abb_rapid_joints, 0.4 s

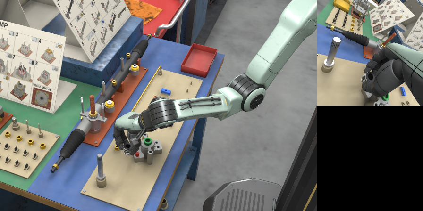R joints -49 29 80 -37 -99 71, 565 383 1006, 0 0 -100, 86 -51 0, 21, tips 20 34 148, 31 74 150, 8 75 150, -14 52 67. Torso joints 786. Camera 276 1249 2034, 16 -72 -68, -96 -26 5
MoveAbsJ [-49.3,28.7,79.9,-36.8,-98.6,70.8], vmax, fine, tool0;
g_MoveTo 21.1;
Set_thumb [19.8,34.4,148.1];
Set_index [31.0,74.1,149.8];
Set_middle [8.0,75.1,149.6];
Set_ring [-13.5,52.0,67.1];
Set_torso [785.6];

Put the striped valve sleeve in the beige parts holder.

MoveAbsJ [-55.8,24.7,79.2,-35.9,-93.7,71.6], vmax, fine, tool0;
g_MoveTo 6.2;
Set_thumb [20.8,49.0,144.4];
Set_index [29.7,66.7,147.6];
Set_middle [7.7,67.1,146.6];
Set_ring [-13.5,52.1,67.1];
